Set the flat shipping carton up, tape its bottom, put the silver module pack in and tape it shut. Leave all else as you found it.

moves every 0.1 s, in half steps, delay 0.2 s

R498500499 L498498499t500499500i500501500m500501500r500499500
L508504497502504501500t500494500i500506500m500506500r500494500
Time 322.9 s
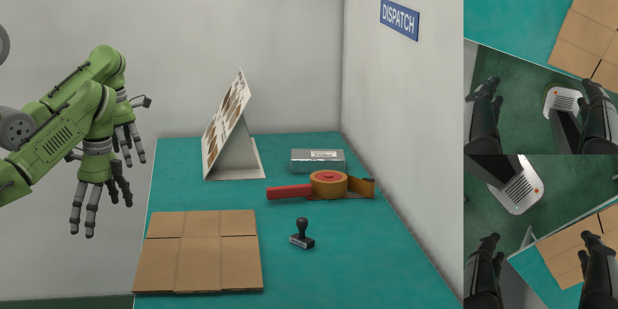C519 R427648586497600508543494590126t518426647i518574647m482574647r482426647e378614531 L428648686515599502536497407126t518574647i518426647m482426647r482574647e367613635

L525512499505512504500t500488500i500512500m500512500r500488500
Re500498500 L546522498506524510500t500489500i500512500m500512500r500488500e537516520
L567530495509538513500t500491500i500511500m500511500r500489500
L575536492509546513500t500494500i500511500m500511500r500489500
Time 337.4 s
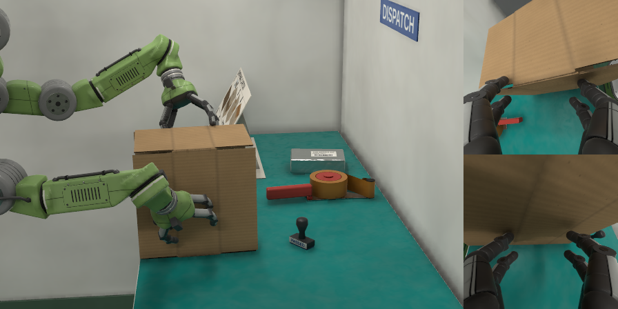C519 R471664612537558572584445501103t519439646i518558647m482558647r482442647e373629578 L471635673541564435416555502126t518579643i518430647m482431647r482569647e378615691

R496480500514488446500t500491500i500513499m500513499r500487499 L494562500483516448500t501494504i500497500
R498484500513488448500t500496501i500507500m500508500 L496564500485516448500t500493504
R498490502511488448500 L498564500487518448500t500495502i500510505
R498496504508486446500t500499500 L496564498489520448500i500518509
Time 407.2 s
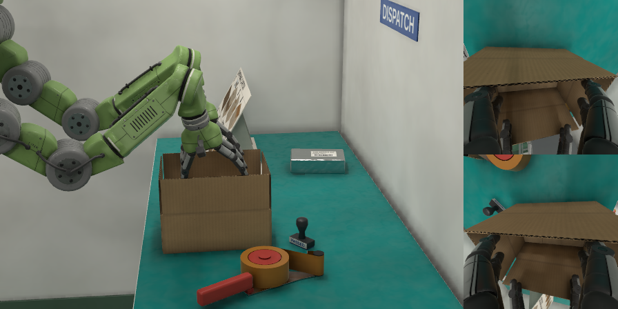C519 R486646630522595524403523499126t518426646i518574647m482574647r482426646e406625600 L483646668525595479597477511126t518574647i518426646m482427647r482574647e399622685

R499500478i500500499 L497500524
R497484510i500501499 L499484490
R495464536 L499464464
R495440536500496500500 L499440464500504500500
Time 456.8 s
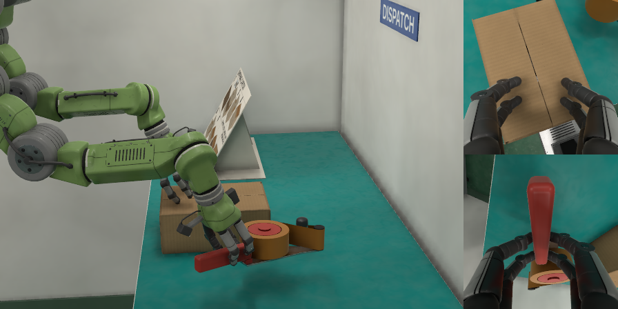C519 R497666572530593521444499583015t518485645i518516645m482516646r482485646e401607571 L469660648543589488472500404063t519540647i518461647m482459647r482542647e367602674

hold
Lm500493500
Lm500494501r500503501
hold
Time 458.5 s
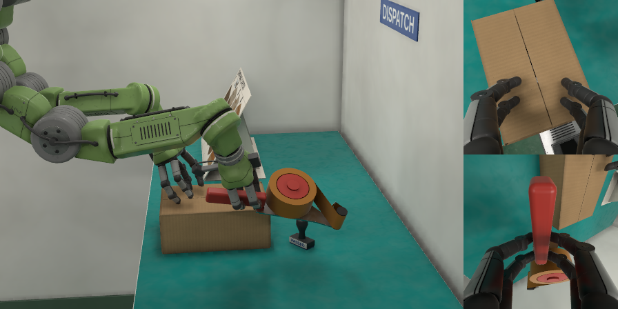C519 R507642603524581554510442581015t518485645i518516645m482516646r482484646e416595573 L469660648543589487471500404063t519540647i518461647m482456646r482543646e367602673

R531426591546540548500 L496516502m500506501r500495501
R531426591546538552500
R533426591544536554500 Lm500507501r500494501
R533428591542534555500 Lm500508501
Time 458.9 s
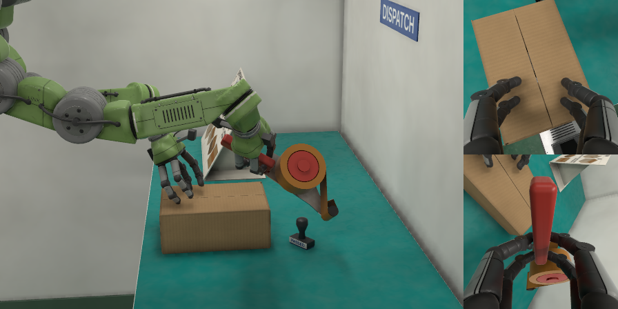C519 R513626624517566573555432549015t518485645i518516645m482516645r482484646e427586577 L469660648543589487471500404063t519540647i518461647m482456646r482543646e367602673

R529430589540528557500 Lm500509501r500493501
R528434582536524555500
R525446566529518546500 Lm500510500r500492500
R516460547521512534500 Lm500510500
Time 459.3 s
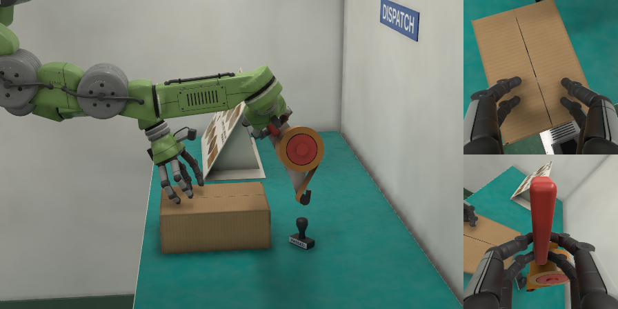C519 R520611644510548587588455515015t518485645i518516645m482515645r482484645e438574582 L469660648543589487471500404063t519540647i518461647m482457647r482543647e367602673

R510476527513508517500t500524489r500537478 Lm500511500r500491500
Lm500511500
R498496500500500500500 Lm500511500r500491500
Lm500512500r500491500
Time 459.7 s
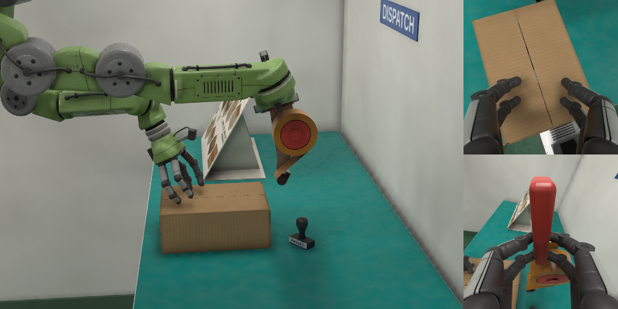C519 R523604653508539592597475502015t518485645i518516645m482515645r482484645e442570585 L469660648543589487472500404063t519540647i518461647m482458647r482542647e367602673

R500498498 Lr500491500
Lm500512499
Lr500491499
R500502494
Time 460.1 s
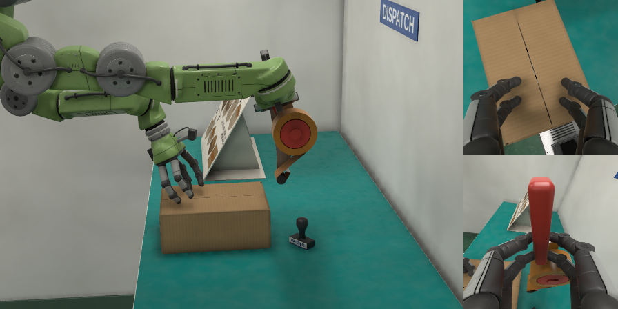C519 R523604653507539592597475503015t518485646i518516645m482515645r482484645e443569585 L469660648543589487472500404063t519540647i518461647m482459647r482541647e367602673

R501508488
R501530486 Lm500506500
R497556490 Lm500505501
R492572493 Lm500504501r500495501
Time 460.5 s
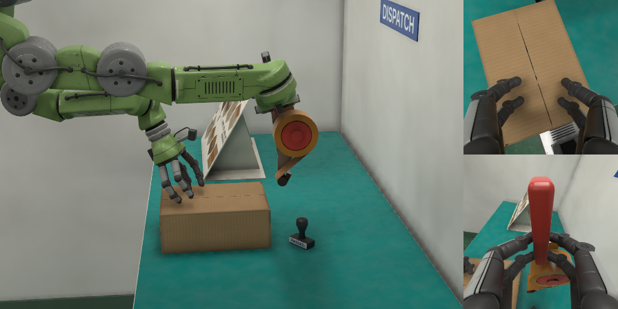C519 R524605651507539592597475503015t518485646i518516645m482515645r482484645e443570584 L469660648543589487472500404063t519540647i518461647m482464646r482538646e367602673

R492574495500500500500 Lr500496501
R490562495500500504500e514514499 Lm500503501e500502500
R488546495499500508500 Lm500502501r500498501
R488524495497498512500
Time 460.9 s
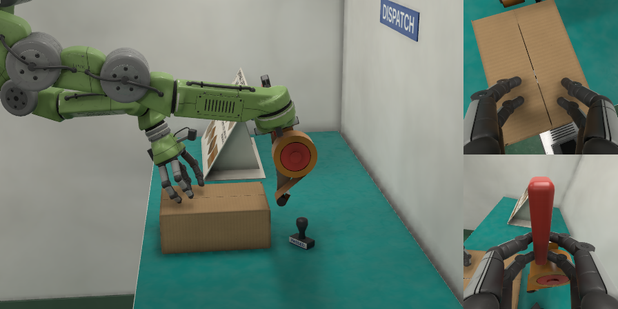C519 R522621650507539592597476503015t518485646i518516645m482515645r482484645e446573584 L469660648543589487472500404063t519540647i518461647m482463646r482537646e367602673

R486506497497498516500e518484501 Lm500501501r500499501
R484500497498496520500 Lm500500501
R482500495496496522500 Lr500500501
R484496495497498518500t501527486i500466479r500536478 Lm500499501
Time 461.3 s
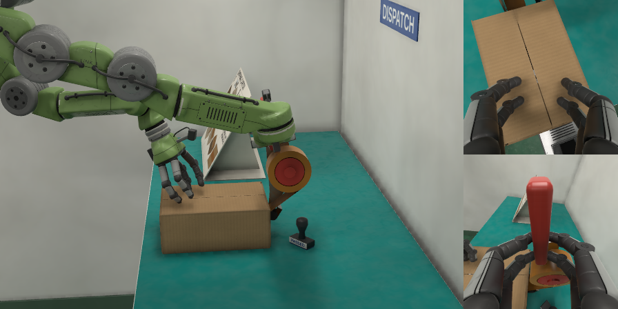C519 R520626649501540592599486505015t518484646i518515645m482516645r482485645e449570584 L469660648543589487472500404063t519540647i518461647m482463646r482537647e367602673

R486498497e500504500 Lm500498501r500501500e500502500
R490490499499500508500i500469482m500464479 Lm500497501r500502500
R490478499 Lr500503500
R490466499 Lm500496501
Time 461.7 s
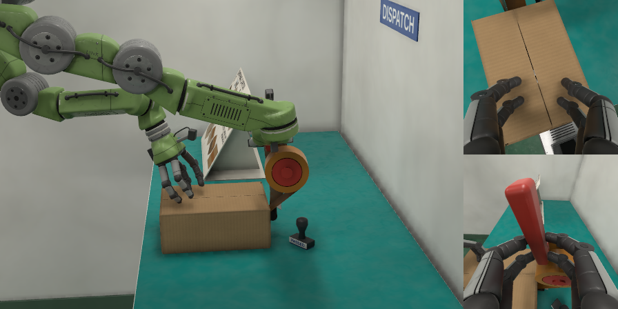C519 R518626648497541591600494506015t517482647i518513643m482516644r482485646e450569584 L469660648543589487472500404063t519540647i518461647m482464646r482537646e367602673

R488460499 Lm500495501r500503501
R490464499 Lm500494501r500504501
R490474499
R492482501 Lm500493502r500505501
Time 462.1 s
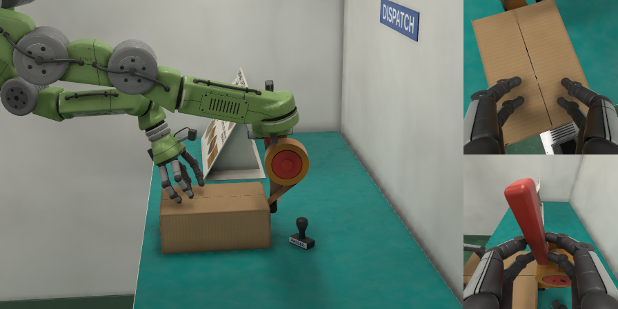C519 R518619648497541591600494506015t517482647i518513643m482517644r482485646e447567583 L469660648543589487472500404063t519540647i518461647m482463646r482537646e367602673

Lr500506501
Rt501529484i500470483 Lm500492502r500507501
Lm500491501
Lm500490501r500508501
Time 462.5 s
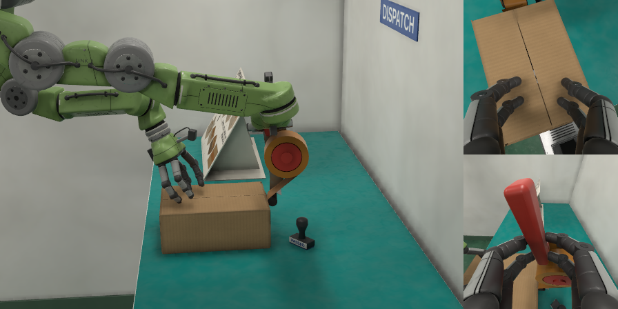C519 R518616648497541591600494506015t517482647i518513643m482517644r482485646e447567583 L469660648543589487472500404063t519540647i518461647m482463646r482537646e367602673

R490498499500500500500e494512500
R484498499501500492500e474538498 Lm500489501r500509501
R468496500501500482500e446556496 Lm500488501e500506500
R448490500502498472500 Lr500510501
R434488499502498468500 Lm500487501
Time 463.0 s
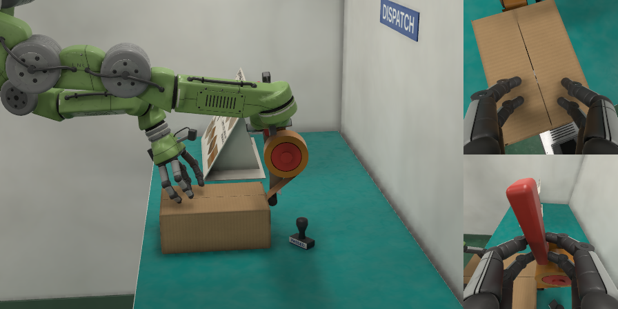C519 R517616648499541591599488506015t517482646i518513644m482516644r482485646e440575582 L469660648543589487472500404063t519540647i518461647m482463646r482538646e367602673

R428492498502496468500
R422500500502496468500 L494514504m500487501r500509501
R414510499502496470500 L496512506t500499500i500501500m500493502r500505501
R412514497502494476500i499467482m499464480r499536477 L495502512t500493500i500507500m500505501r500494500
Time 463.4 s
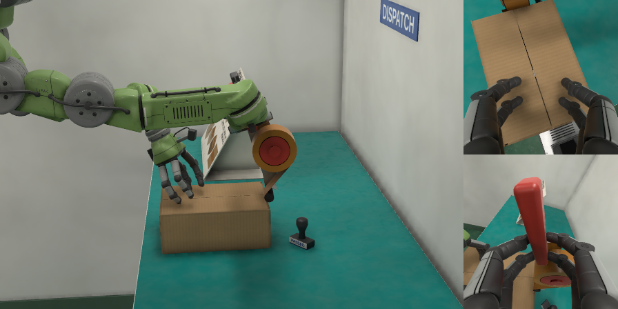C519 R503614648508539592593463508015t518483646i518514644m482516644r482485646e418588581 L469660648543589487472500404063t519540647i518461647m482460646r482540647e367602673

R416516498501494482500 L494486522t500488500i500512500m500511500r500489500
R426512498501496486500 L498472530494498502500t500488500i500512499m500512499
R438510499501496490500 L506462533486498503500t500488500i500513500m500513499r500488500
R454508498500498494500 L511476537475494510500t500488500i500512500m500512500r500487500
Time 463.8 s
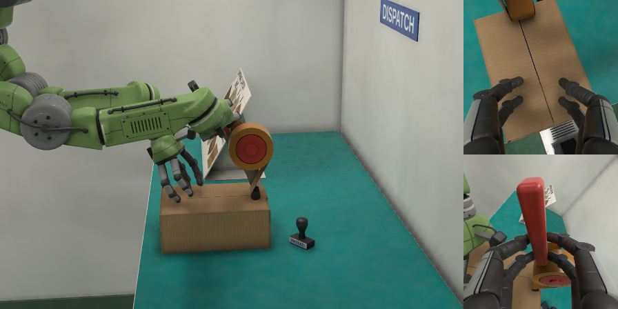C519 R485617647513537592584447509015t518483646i518515644m482516644r482485646e398596579 L469658651542590487472499404047t519531647i518469647m482466647r482535647e366601674

R468504500500498496500 L521490540463492515500t500488500i500512500m500512500r500487500
R474504498500498498500 L527498540454490519500t500489500i500511500m500512500r500487500
R476504498500498498500 L529500540450490520500t500495500i500506500m500505500r500494500
R472504498500500496500 L523508536457492517500t500497500i500504500m500505500r500494500
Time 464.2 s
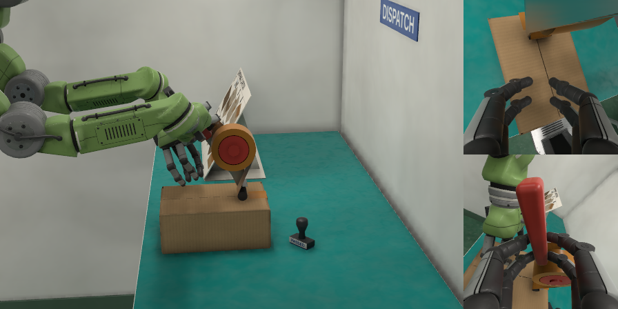C519 R476618647514536592581443510015t518484646i518515644m482516644r482485646e390597578 L472654658536588468477475406018t519516647i518483647m482480647r482520647e374600674

R464504499500500496500i499467482m499465480r499537476 L516514527467492512500t500497499i500505498m500504499r500495498
R450506498500500496500 L507524517481494507500t500499500i500501500m500501500r500498500
R434508495500500494500 L500532506492498501500t500499499i500502499m500502499r500497499
R418510494501498492500 L496534498t500495498i500508497m500508497r500491497
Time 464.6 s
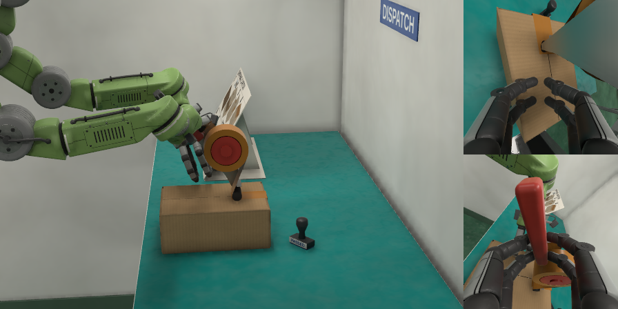C519 R470619646515536592579440510015t518483646i518515644m482516644r482485646e382598576 L477656665529579446487447416006t519511646i518489646m482487646r482513646e384599679

R408512493501498490500 L498526498t500501500i500499500m500502500r500499500
R404512493503500490500 L496518498502500500500t500502501m500497503
R402514494503500492500e403496480 L496514496i500496502m500492505
R404514495501498492500 Lm500490505
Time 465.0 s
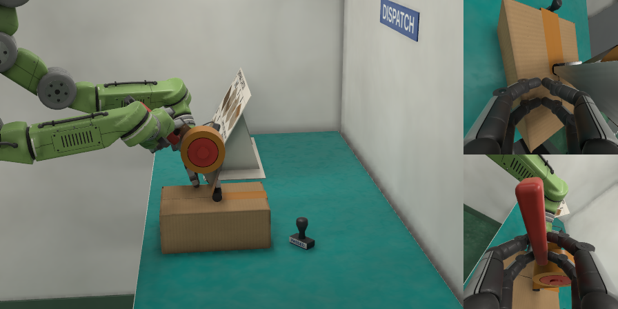C519 R452621645518534592574434510015t518483646i518515644m482516644r482485646e362598573 L477661665529578444487445417002t519510646i518492645m482496643r482510646e386600679

R404512495501498490500 Lm500487505
R406512493503498490500 Lm500485506
R408514493503498490500 Lm500484507
R416516496505500488500 Lm500482507
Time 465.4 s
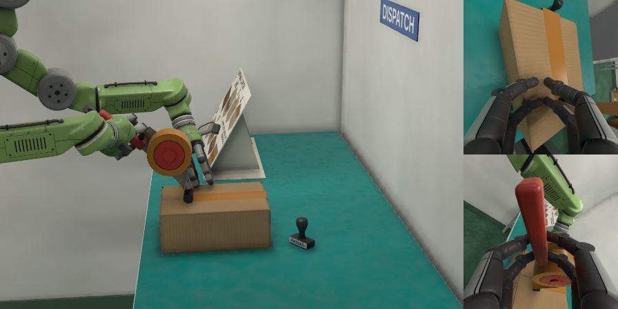C519 R431624644521532592569428510015t518483646i518515644m482516644r482485646e341594567 L477661666529578445488446417007t519511646i518489647m482497643r482512647e386601679

R426516496507502487500t501528485i499467482m499465481r499537476 Lm500480507
R444522498507504485500 Lm500479507
R458530499507504483500 Lm500478508
R476532498508504481500t500525487i499463479m499465480r499537476 Lm500476508
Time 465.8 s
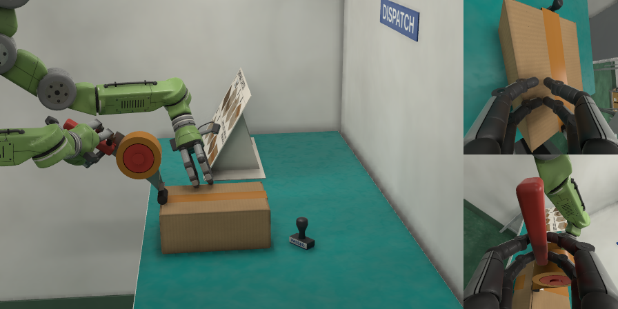C519 R412628643526526593560420506015t519485645i518517646m482516645r482485645e328591556 L477661665529578445488446417007t519511646i518489647m482496644r482512647e386601679

R492534497507504483500i499463478m499464479r499537476 Lm500475508
R504530500510504481500 Lm500474508
R510522501510504477500 Lm500473508
R508516501512506475500 Lm500471508
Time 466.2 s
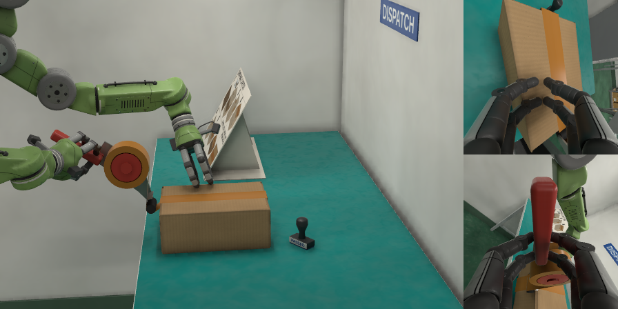C519 R409635642531518593551414500015t519486645i518517646m482516645r482485645e329594549 L477661665529578445488446417007t519511646i518489647m482495644r482512647e386600679

R504512500514508471500i499462477m499465479r499537477 Lm500470508
R504518500512506477500 Lm500469508
R506524498507504485500t499520489i499460476m499464478 Lm500468508
R512522501503504492500 Lm500467507
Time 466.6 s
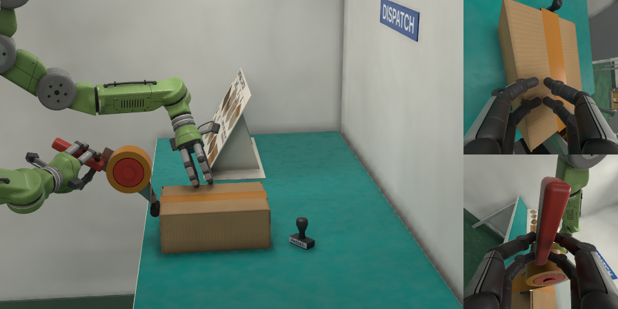C519 R409638642537504593536407490015t520489644i518520647m482516646r482485644e333598545 L477660665529578445488446417007t519511646i518489647m482494645r482512647e386600679

R520514504500502498500 Lm500467507
R532496506499500508500 Lm500466507
R546476506499498518500 Lm500465507
R554464506496498524500t499519490i500459475m500464477r500537479 Lm500464507
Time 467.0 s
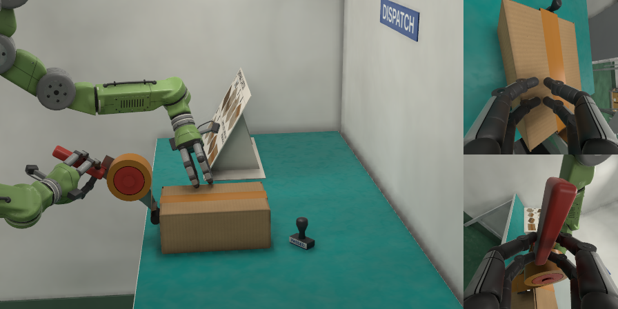C519 R410643642538503592538408487015t519489643i518520647m482516646r482484644e334600548 L477660665529578445488446417007t519511646i518489647m482493645r482512647e386600679

R558460504494498528500 Lm500463507
R560458503496500528500
R558460502496500528500 Lm500462507
R550468502496500522500 Lm500461507
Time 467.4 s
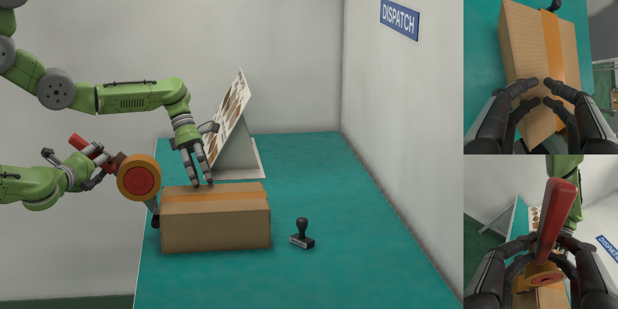C519 R420636643535514593559420490015t519489643i518520647m482516646r482484644e333600559 L477660665529578445488446417007t519511646i518489647m482493645r482512647e386600679

R542474501497500516500 Lm500460506
R528484500498500506500t499518491i500458474r500537480 Lm500459506
R518492499
Lm500458506
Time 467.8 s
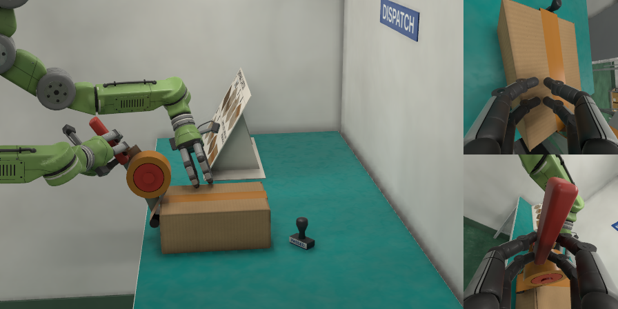C519 R428631643531523592573432492015t519489643i518520647m482515645r482483644e337600564 L477660665529578445488446417007t519511646i518489647m482493645r482512647e386600679

Re492532495
Lm500458506
Lm500458506
Lm500457506
R504492502498500496500
R496484502496498500500t499518491i500458473
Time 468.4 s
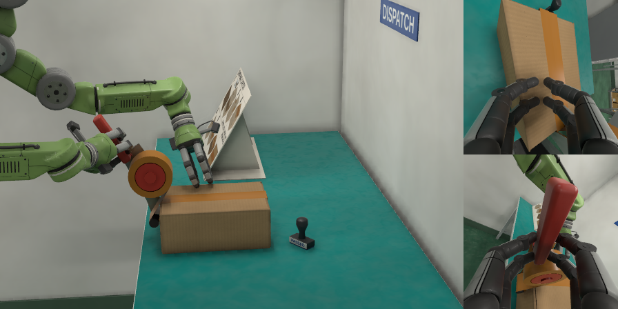C519 R428631643530523593574433492015t519489644i518520647m482515645r482483644e337600565 L477660665529578445488446417007t519511646i518489647m482492645r482512647e386600679

R486472503494494504500i500456470e490496493 L498516502m500456506
R473458506493492508500 L498508506
R469440506494492502500t499521490i500459473 L496482520m500456505
R474424504497494492500t499523489i501461475m501466479 L495450534
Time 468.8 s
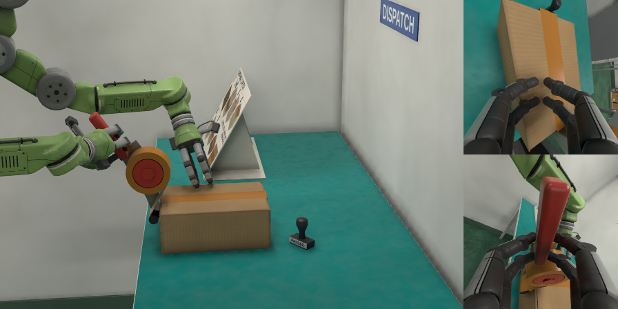C519 R425626644526527593577436497015t519486645i518517645m482515645r482483644e336599563 L477660665529578445488445417007t519511646i518489647m482491646r482512647e386601679

R480428502499496486500 L496420532m500469501
R484442503501498486500 L498394520m500505500
R490464499501500490500 L497380508m500531497
L498372500m500534496
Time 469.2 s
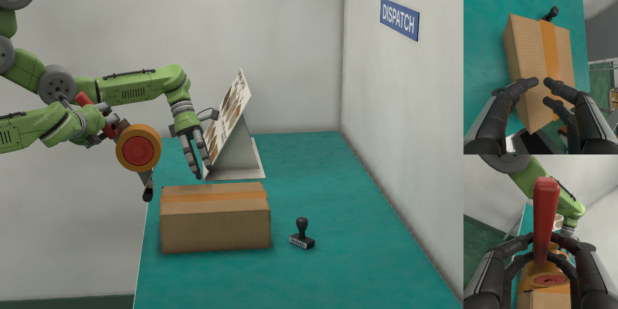C519 R420612644524528593574433501015t518485645i518517645m482514645r482483645e332594560 L477647671529578445488446417007t519511646i518489647m482451651r482512647e385596680

L498388498m500524495
L498414498
L500444498
L500470500
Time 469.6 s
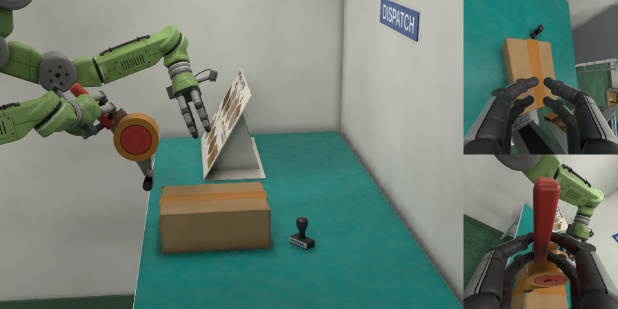C519 R419609644525527593572431501015t518485645i518517645m482514645r482483645e331594559 L476622671530578445488446417007t519512647i518489647m482486647r482512647e387587681

L498488500m500501500
hold
hold
hold
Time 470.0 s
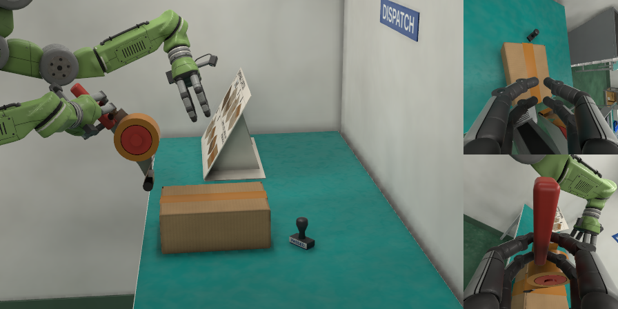C519 R419609644525527593572431501015t518485645i518517645m482514645r482483645e331594559 L476617671529578445488446417007t519511646i518489647m482488647r482512647e387585681

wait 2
R496498498 L500500500
hold
L498500498
hold
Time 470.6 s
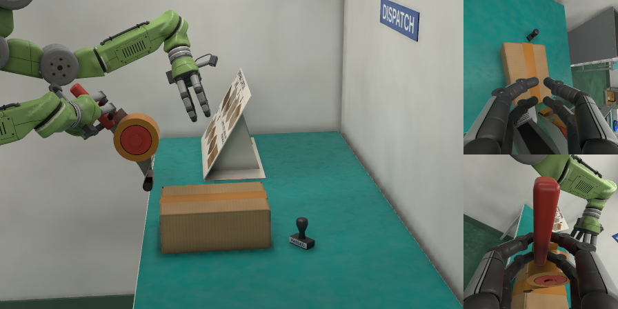C519 R419609644525527593572431501015t518485645i518517645m482514645r482483645e331593559 L477617671529578445488446417007t519511646i518489647m482488647r482512647e388585681

hold
B501501501
B508505507
B520512517
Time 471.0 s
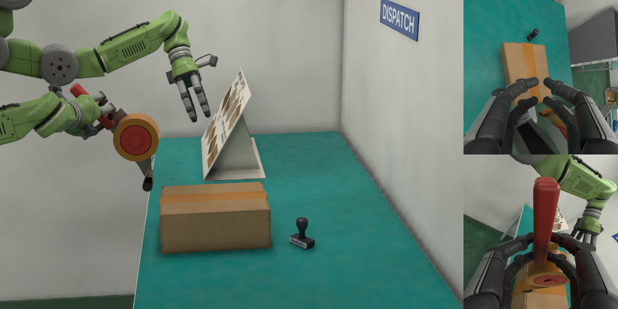C519 R419609644525527593572431501015t518485645i518517645m482514645r482483645e331593560 L477617671529578445488446417007t519511646i518489647m482488647r482512647e387585681

R504500504500500498500i501461474m501466480r501538479 B532520528
B541527536
B548531541
B550532543
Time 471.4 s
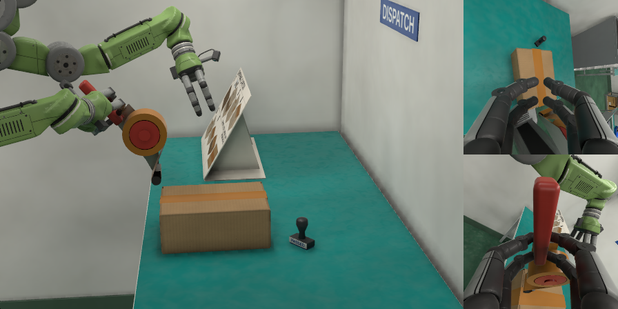C519 R428609657518527595572431506015t518485645i518517645m482514645r482483645e348594567 L483616688534578448494446416007t519511646i518489647m482489647r482512647e395585693

B549532543
B544529539
B536523532
B526516523
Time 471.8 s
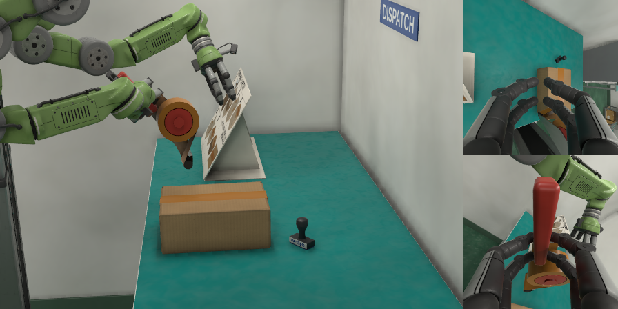C519 R444610685506527596571431516015t518485645i518517645m482514645r482483645e374593583 L495618723539578451505446416007t519511646i518489647m482488647r482512647e405585713

B514509513
hold
hold
hold
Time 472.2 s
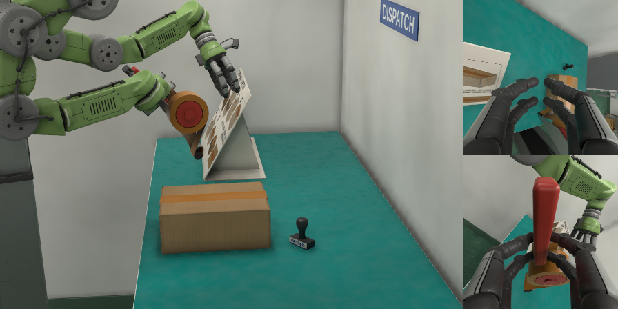C519 R447610694501527596570431519015t518485645i518517645m482514645r482483645e382593589 L497617734542578453509445417007t519511646i518489647m482488647r482512647e407585721

hold
hold
hold
hold
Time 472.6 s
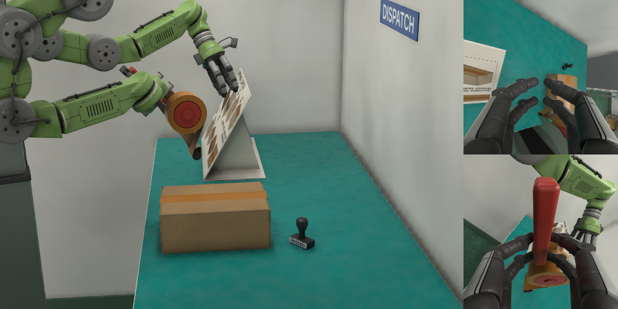C519 R447609693501527596570431518015t518485645i518517645m482514645r482483645e383593589 L496617733542578454509446416007t519511646i518489647m482488647r482512647e407585721

hold
hold
hold
R507504498498500493500
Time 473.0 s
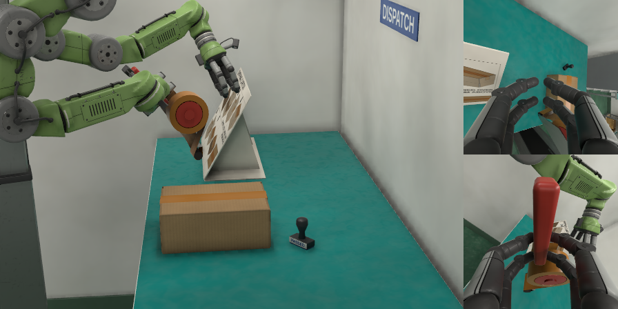C519 R447609693501527596570431519015t518485645i518517645m482514645r482483645e383593589 L497617733542578454509446416007t519511646i518489647m482488647r482512647e407585721

R523512501493500489500e514524515 Le500498500
R540522505487502483500
R557530507481502475500
R576542507473500468500
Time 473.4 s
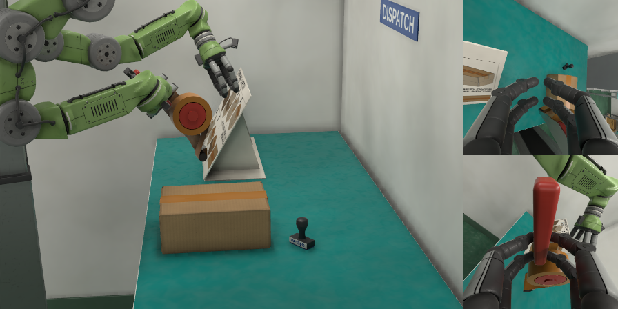C519 R452613693504532595565428522015t518485645i518517645m482514645r482483645e385597592 L496617733542578454508446416007t519511646i518489647m482488647r482512647e407585721

R589550507466498463500
R590550507466498463500
R587546506467498466500
R577544505468496470500
